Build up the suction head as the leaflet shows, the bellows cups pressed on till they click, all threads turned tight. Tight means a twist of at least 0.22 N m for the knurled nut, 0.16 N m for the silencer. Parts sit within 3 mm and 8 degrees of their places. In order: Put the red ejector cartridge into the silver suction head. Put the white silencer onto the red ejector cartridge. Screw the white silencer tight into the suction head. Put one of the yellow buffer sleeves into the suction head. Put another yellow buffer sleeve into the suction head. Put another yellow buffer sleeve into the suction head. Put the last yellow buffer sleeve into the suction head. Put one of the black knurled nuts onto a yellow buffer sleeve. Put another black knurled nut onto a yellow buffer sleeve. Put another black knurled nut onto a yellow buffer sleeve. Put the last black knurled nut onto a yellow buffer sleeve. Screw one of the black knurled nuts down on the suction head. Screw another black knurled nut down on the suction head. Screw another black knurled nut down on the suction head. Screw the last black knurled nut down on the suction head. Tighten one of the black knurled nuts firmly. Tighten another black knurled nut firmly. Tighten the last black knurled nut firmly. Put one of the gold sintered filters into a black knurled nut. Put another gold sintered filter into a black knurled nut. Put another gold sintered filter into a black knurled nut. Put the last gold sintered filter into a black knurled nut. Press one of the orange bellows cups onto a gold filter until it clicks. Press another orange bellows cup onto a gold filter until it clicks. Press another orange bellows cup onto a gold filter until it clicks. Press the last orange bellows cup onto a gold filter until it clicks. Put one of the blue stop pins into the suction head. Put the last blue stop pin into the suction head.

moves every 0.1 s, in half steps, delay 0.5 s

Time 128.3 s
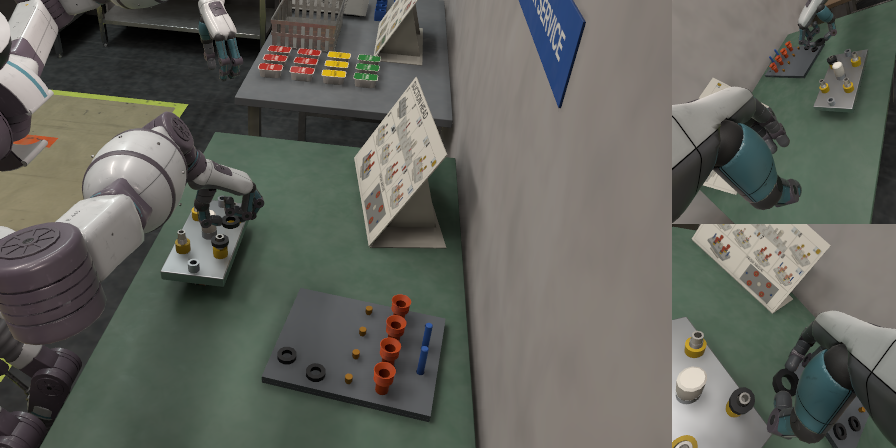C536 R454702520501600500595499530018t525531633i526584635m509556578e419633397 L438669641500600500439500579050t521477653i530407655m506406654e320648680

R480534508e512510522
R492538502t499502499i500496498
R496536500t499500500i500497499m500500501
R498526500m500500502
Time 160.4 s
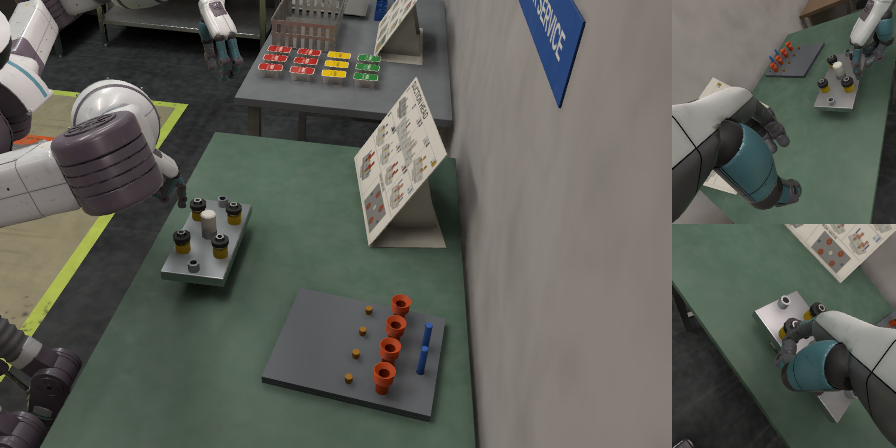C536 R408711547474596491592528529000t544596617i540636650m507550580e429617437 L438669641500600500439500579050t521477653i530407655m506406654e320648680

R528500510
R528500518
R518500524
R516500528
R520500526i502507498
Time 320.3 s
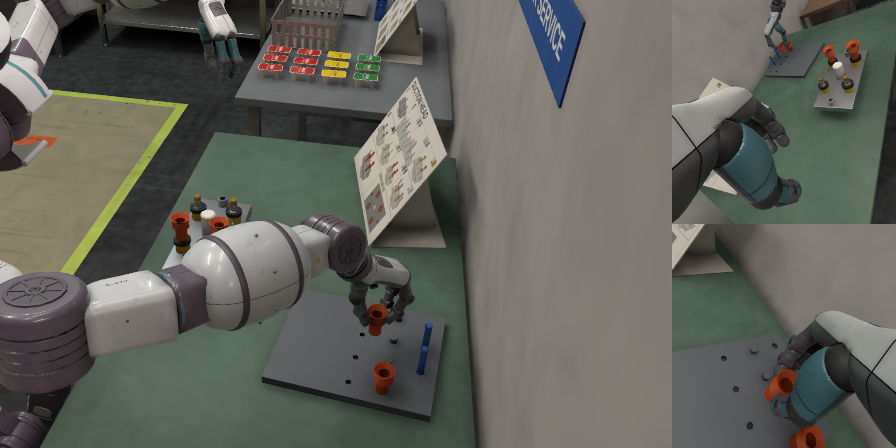C536 R529714473500600500591500542023t521535653i534578654m509579654e417646389 L438669641500600500439500579050t521477653i530407655m506406654e320648680

R426476584500514502500e514466538
R428474584500514502500e514460542
R428476584500512500500
R428476584500512500500
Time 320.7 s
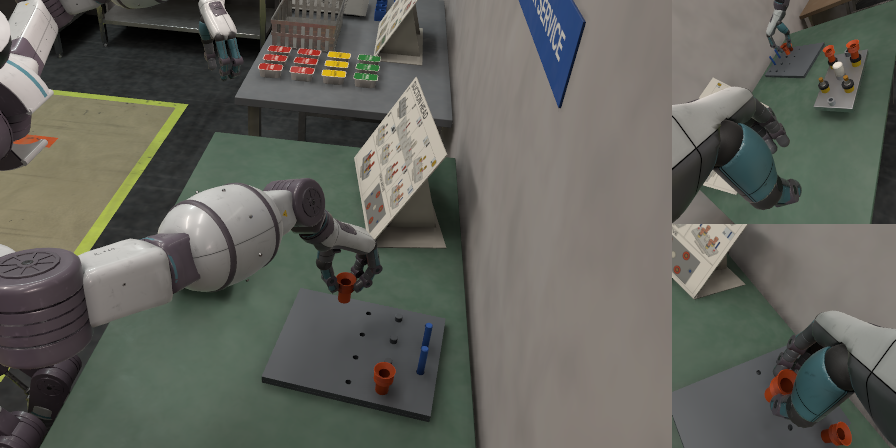C536 R514709489501600500594499533024t521535653i534578654m509580654e417637391 L438669641500600500439500579050t521477653i530407655m506406654e320647680

R428476582500512500500e518466558
R426476582498514502500e518460566
R426474584498514502500e518460572
R426474586500512502500e518464578
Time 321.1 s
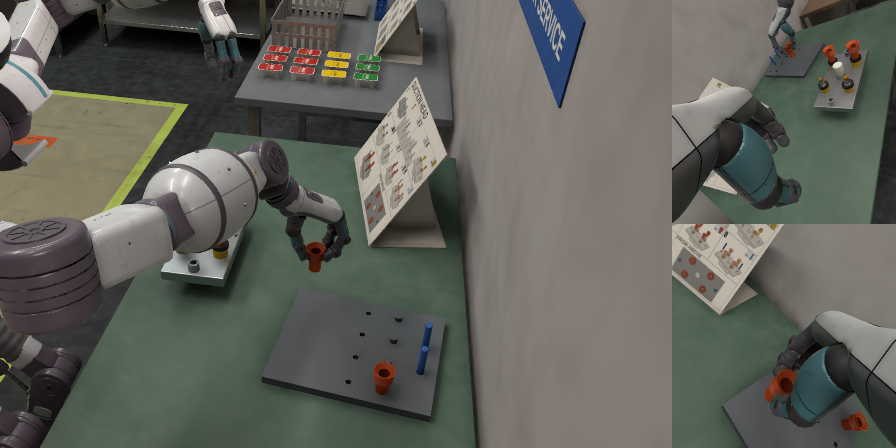C536 R499704506500600500597500524024t521535653i534578654m509580654e419630398 L438669641500600500439500579050t521477653i530407655m506406654e320648680

R428476584500512500500e516466580
R428476582500512500500e512462586
R428476582500512500500
R432476578500512500500
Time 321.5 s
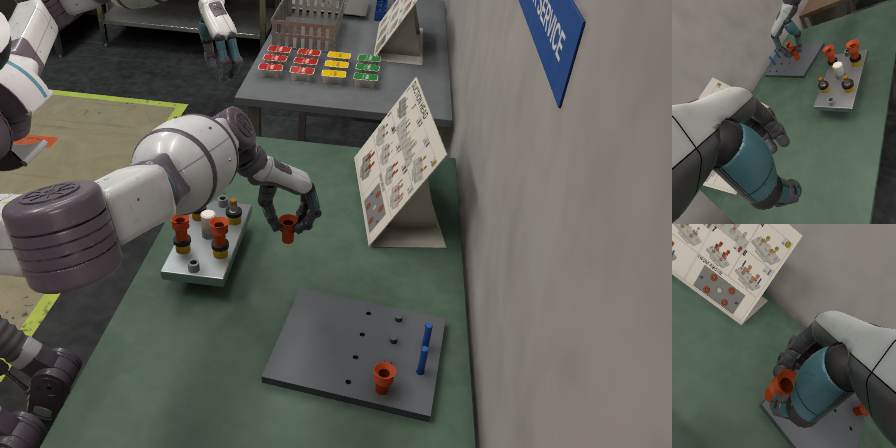C536 R485699523501600500599499515024t521535653i534578654m509580654e423623409 L438669641500600500439500579050t521477653i530407655m506406654e320648680

R440480568498512502500
R452488554498510502500e502478566
R464500540500506500500
R478514526500504500500
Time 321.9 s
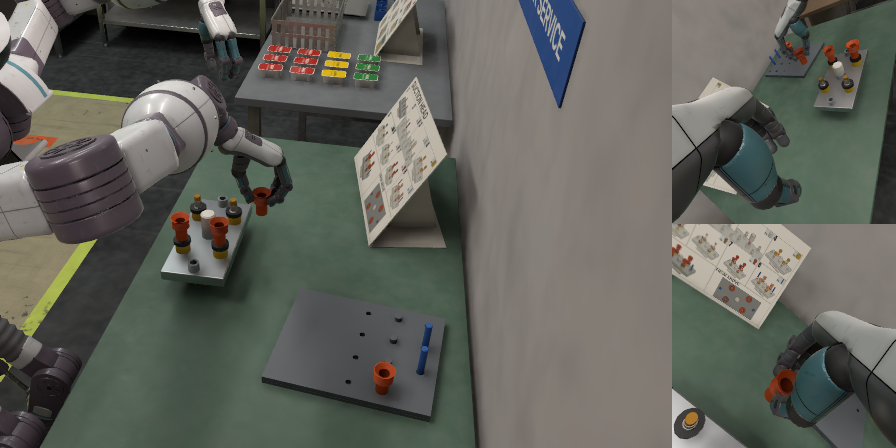C536 R470694540500600500600500506024t521535653i534578654m509580654e426616425 L438669641500600500439500579050t521477653i530407655m506406654e320648680

R488528514
R496534506
R498534502t504527491
R500524500
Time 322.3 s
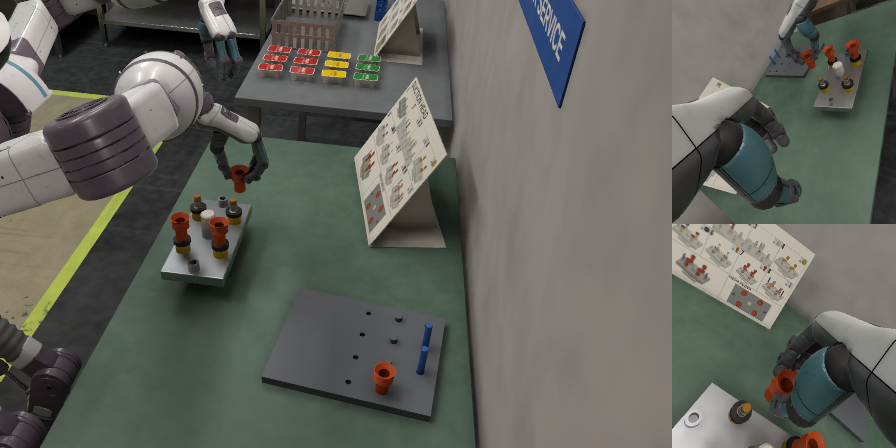C536 R457690553500600500600500497024t521535653i534578654m509580654e427611440 L438669641500600500439500579050t521477653i530407655m506406654e320648680

R500514500
R500504500
hold
hold
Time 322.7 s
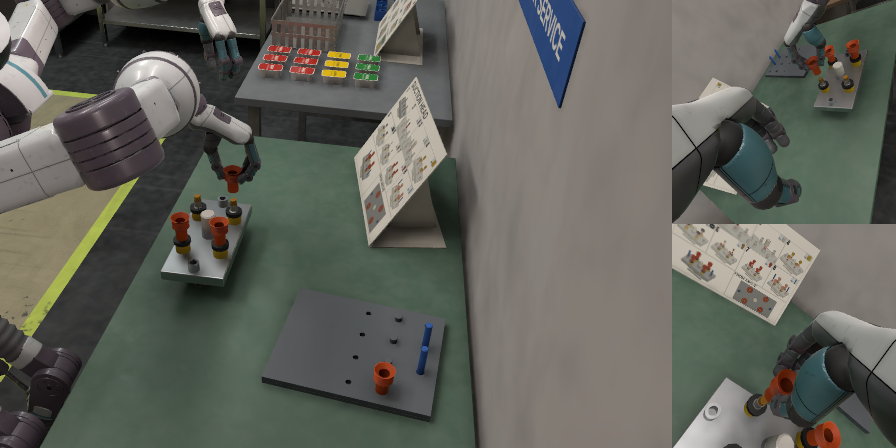C536 R454696557500600500600500496024t521535653i534578654m509580654e429613446 L438669641500600500439500579050t521477653i530407655m506406654e320648680

R500504500e498494500
R500510498
R500514498
R500518500
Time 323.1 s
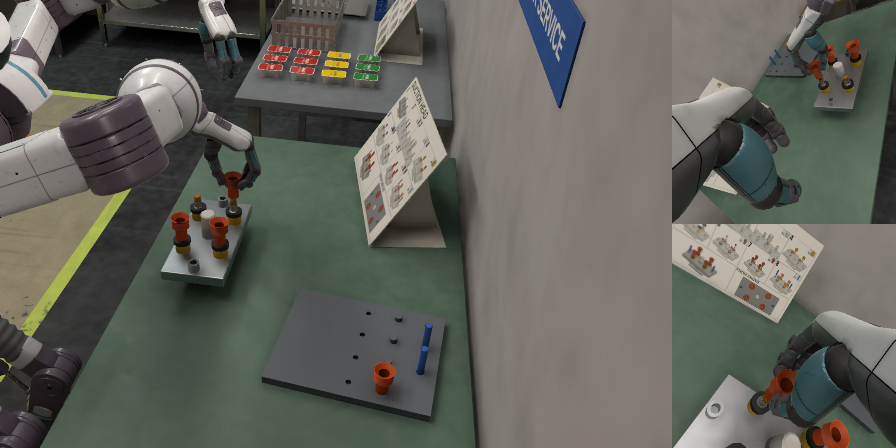C536 R454698557500600500600500496024t522535653i534578654m509579654e429614446 L438669641500600500439500579050t521477653i530407655m506406654e320648680

R500520500
R500520500
R500516500
R500514500
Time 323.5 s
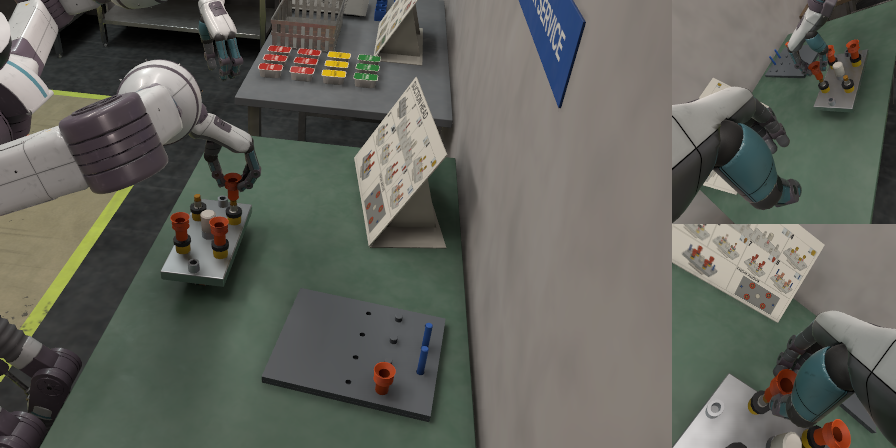C536 R454699557500600500600500496024t522535653i534578654m509579654e429614446 L438669641500600500439500579050t521477653i530407655m506406654e320648680

hold
hold
hold
R500508500
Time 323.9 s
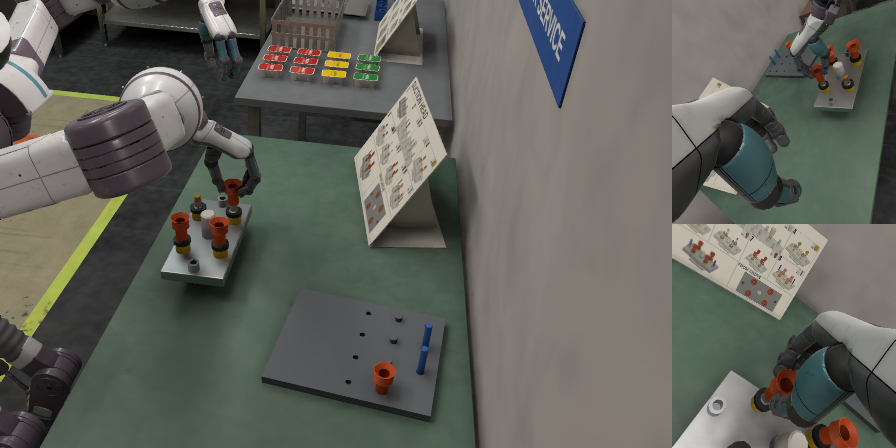C536 R454703557500600500600500496024t522535653i534578654m509579654e430616447 L438669641500600500439500579050t521477653i530407655m506406654e320648680

R500514500
R500518500
R500516500
R500516500e502504504
R500516500e502504504
